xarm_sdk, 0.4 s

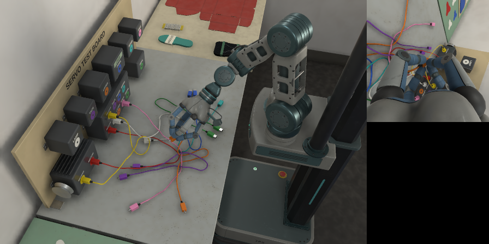R 426 263 981, 51 58 -63, 83 -13 54, 8, tips 0 -18 154, 7 0 152, 0 9 153, -20 0 155. Base. Camera 223 992 1932, 15 -63 -76, -97 -24 1
arm.set_servo_cartesian([426.2, 263.2, 980.6, 139.3, -33.4, 106.5])
arm.set_gripper_position(40)
arm.move_thumb(0.0, -18.0, 154.2)
arm.move_index(7.3, 0.0, 152.3)
arm.move_middle(0.0, 8.6, 152.6)
arm.move_ring(-20.2, 0.0, 155.1)
base.move(0.0, 0.0, 0.0)

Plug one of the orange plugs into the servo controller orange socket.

arm.set_servo_cartesian([497.4, 196.6, 967.8, 136.8, -34.4, 84.0])
arm.set_gripper_position(0)
arm.move_thumb(0.0, 11.3, 133.8)
arm.move_index(-30.0, 0.0, 115.8)
arm.move_middle(0.0, -29.4, 116.1)
arm.move_ring(25.7, 0.0, 116.1)
